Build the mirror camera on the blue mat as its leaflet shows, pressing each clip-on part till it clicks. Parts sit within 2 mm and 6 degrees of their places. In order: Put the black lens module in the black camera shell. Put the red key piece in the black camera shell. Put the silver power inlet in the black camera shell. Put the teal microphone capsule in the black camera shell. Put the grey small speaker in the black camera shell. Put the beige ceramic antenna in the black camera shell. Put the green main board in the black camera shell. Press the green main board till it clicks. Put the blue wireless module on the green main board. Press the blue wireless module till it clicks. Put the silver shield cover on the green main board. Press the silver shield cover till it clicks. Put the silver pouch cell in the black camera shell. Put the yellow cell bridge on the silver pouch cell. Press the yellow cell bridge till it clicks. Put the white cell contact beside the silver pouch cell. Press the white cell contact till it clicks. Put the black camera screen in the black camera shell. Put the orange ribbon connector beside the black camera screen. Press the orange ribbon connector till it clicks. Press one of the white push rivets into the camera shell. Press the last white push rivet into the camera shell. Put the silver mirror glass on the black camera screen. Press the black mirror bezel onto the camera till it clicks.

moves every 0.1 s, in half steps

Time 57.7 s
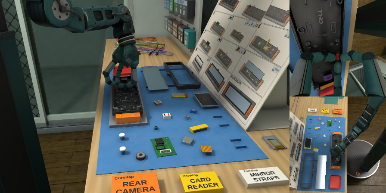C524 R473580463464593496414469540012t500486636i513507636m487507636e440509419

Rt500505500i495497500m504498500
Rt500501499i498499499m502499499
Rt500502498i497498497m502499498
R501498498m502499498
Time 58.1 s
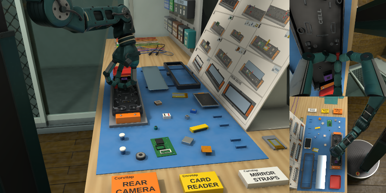C524 R473580463464593496414469540008t500487636i511507636m490506635e440509420

Rt500503498i496498497m503499498
R502498501
R502498501
hold
hold
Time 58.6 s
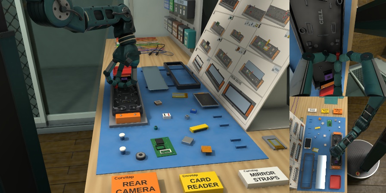C524 R473580463464593496414469540007t500487636i511507636m492504634e441509420

hold
R498500499501500487500
R496500500503500473500
R494500499503500469500m500500501
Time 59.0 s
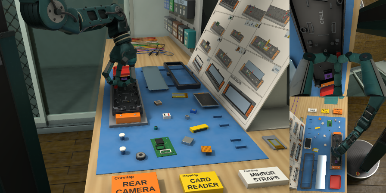C524 R473580463477597497411480540002t500490635i508505634m492504634e437510417

R496500500503500469500t500501500i499499500
R498500499503500473500t500499501i501501501m498501502
R498500499503500480500t500501500i499499500m501499500
R498502499502500489500t500499502i501501502m499501502
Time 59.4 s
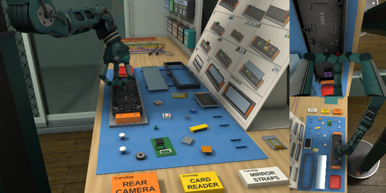C524 R473580463494600499408495540002t500490635i508505635m492505635e432512412

hold
R500502500499500502500t500499501
R500502500500500504500
R500502500
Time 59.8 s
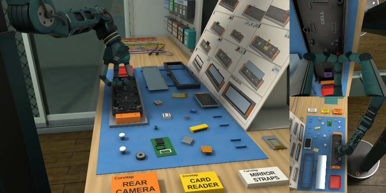C524 R473580463493600499408494540004t500489636i509505636m491505637e432512412

R500502500
hold
R500498500t500497500i504503501m497502500
R500488500t500493500i509505502m493504500
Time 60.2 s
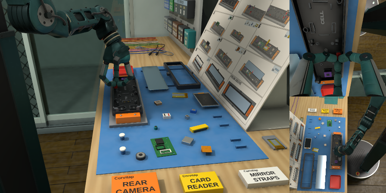C524 R473580463493600499408494540006t500488636i509505636m490505637e432512412

R500480500t500493500i508505501
R500474500i504502500
R500474500
R500480500
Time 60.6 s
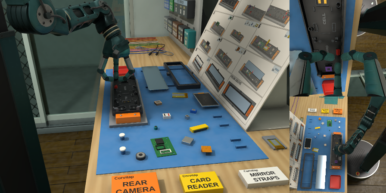C524 R473574463493600499408494540020t500482636i516509637m484509637e432512411

R500488500
R500494500
hold
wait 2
R501500498499502502500t500495500i504502500m495503500
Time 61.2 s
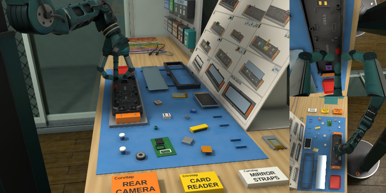C524 R473573463493600499408494540020t500482636i516509637m484509637e432512411

R501500498498504503500
R500500500497508505500i504502500
R500502500496514510500
R502502501495518511500
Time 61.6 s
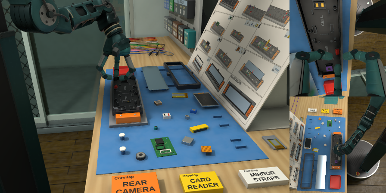C524 R473573463490599498411492544030t500477636i520512637m480512637e433511414

R503502499492520514500
R501502498492524516500
R502504497491526518500
R502504497491524518500
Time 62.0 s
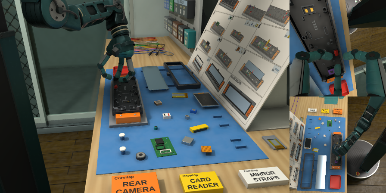C524 R473574462476597495423484561031t500476636i521512637m479512637e439509420

R503502499492524516500
R501502498492522514500
R501502498493520512500
R501502498494516513500
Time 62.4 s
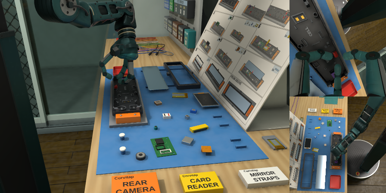C524 R473575462465593494436480574031t500476636i521512637m479512637e444507425

R501502498495514511500
R498510499496512507500
R495518497497508505500
R494520499
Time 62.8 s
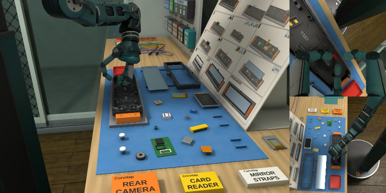C524 R472577462458591495444479580031t500476636i521512637m479512637e448505428

R493520500500502500500
R493516500
R494510499
hold
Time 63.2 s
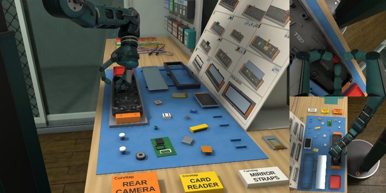C524 R471580462458591495445479581031t500476636i521512637m479512637e448505428

hold
hold
R500502500t500506500i495497500m504497500
hold
Rm504497500
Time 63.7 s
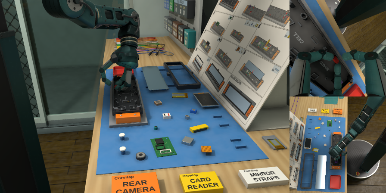C524 R471581461458591495445479581026t500479637i519511637m481511637e448505428

Rt500500499i499500499m501499499
Rt500502498i498499498m504498497
Rt500503497i497498497m505497496
R500498500t500504498
